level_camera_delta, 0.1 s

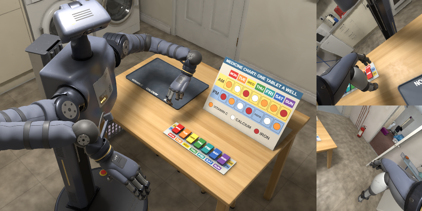R -90 845 595, 0 100 0, 95 0 -33, 96, tips 15 -12 123, 21 106 124, 4 106 125, -13 107 122, -28 104 102. L 85 1095 1269, 0 100 0, 69 0 72, 68, tips 15 -5 124, 24 -88 125, 7 -88 125, -10 -41 66, -22 -39 59. Base. Camera 1236, 0 67 74, 100 0 0

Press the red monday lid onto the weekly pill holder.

R500501499 L498493510500500501501t500500500i500501500m500501500r500500500l500500500 B500500500
